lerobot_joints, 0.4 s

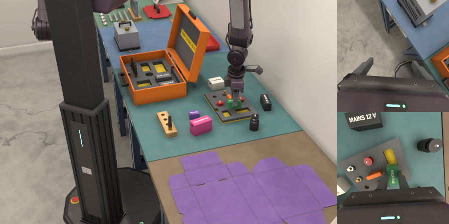R joints 38 88 -107 93 -21 -4 -22, 189 -519 867, 0 0 -100, -91 -41 0, 27. L joints -22 -9 38 118 -62 -68 26, 338 336 970, 34 0 -94, 0 -100 0, 110. Torso joints 943. Base. Camera -1229 -908 1817, 74 36 -57, 42 -91 -3
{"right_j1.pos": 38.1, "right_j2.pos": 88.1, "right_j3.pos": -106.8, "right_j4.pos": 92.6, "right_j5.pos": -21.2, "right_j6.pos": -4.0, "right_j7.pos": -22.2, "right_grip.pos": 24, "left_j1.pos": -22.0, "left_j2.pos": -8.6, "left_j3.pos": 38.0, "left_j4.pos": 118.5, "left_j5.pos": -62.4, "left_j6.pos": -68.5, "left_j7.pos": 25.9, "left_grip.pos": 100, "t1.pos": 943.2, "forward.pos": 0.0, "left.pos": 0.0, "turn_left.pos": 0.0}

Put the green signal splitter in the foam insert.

{"right_j1.pos": 38.7, "right_j2.pos": 85.4, "right_j3.pos": -105.6, "right_j4.pos": 84.6, "right_j5.pos": -22.9, "right_j6.pos": 1.3, "right_j7.pos": -38.9, "right_grip.pos": 0, "left_j1.pos": -22.0, "left_j2.pos": -8.6, "left_j3.pos": 38.2, "left_j4.pos": 118.4, "left_j5.pos": -62.5, "left_j6.pos": -68.4, "left_j7.pos": 25.9, "left_grip.pos": 100, "t1.pos": 943.3, "forward.pos": -0.1, "left.pos": 0.0, "turn_left.pos": 0.0}
